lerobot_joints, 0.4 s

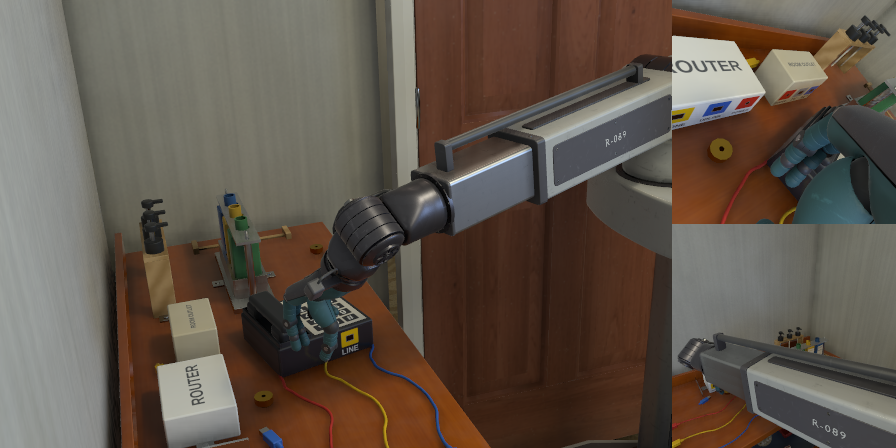R joints -15 84 129 -37 -78 85, 692 68 94, 0 0 -100, 44 -90 0, 36, tips 15 22 122, 23 73 123, 6 73 123, -9 31 78, -18 32 70. Torso joints 661. Base. Camera 931 1018 666, -27 -89 -37, -95 31 -7
{"j1.pos": -15.3, "j2.pos": 83.5, "j3.pos": 128.7, "j4.pos": -37.1, "j5.pos": -78.4, "j6.pos": 85.3, "grip.pos": 39, "thumb_x.pos": 14.8, "thumb_y.pos": 21.9, "thumb_z.pos": 121.8, "index_x.pos": 23.4, "index_y.pos": 72.8, "index_z.pos": 122.9, "middle_x.pos": 6.4, "middle_y.pos": 73.2, "middle_z.pos": 122.6, "ring_x.pos": -9.0, "ring_y.pos": 31.4, "ring_z.pos": 78.3, "little_x.pos": -18.3, "little_y.pos": 32.2, "little_z.pos": 70.3, "t1.pos": 660.9, "forward.pos": 0.0, "left.pos": 0.0, "turn_left.pos": 0.0}

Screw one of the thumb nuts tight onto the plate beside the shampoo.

{"j1.pos": -15.3, "j2.pos": 83.5, "j3.pos": 128.2, "j4.pos": -37.1, "j5.pos": -78.4, "j6.pos": 85.3, "grip.pos": 39, "thumb_x.pos": 14.9, "thumb_y.pos": 21.7, "thumb_z.pos": 121.8, "index_x.pos": 23.2, "index_y.pos": 73.0, "index_z.pos": 122.6, "middle_x.pos": 6.1, "middle_y.pos": 73.3, "middle_z.pos": 123.2, "ring_x.pos": -8.5, "ring_y.pos": 31.1, "ring_z.pos": 78.4, "little_x.pos": -18.0, "little_y.pos": 32.5, "little_z.pos": 71.1, "t1.pos": 660.9, "forward.pos": 63.9, "left.pos": -20.8, "turn_left.pos": 0.0}
